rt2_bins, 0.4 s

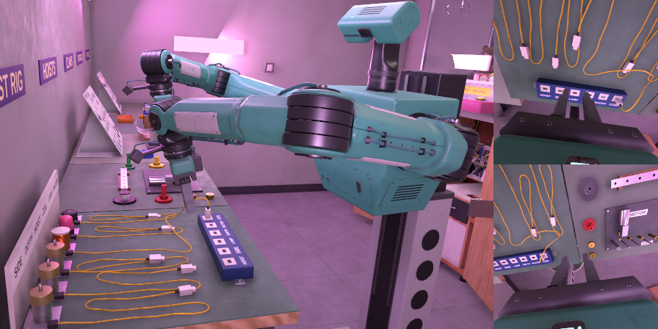R 543 -318 226, -14 3 -99, -12 -99 -1, 28. L 562 3 132, -22 2 -98, -13 -99 1, 28. Base. Camera 811 878 480, -39 -88 -26, -92 39 6

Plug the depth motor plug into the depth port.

0 128 128 128 128 128 128 190 155 158 104 137 185 130 191 128 128 128
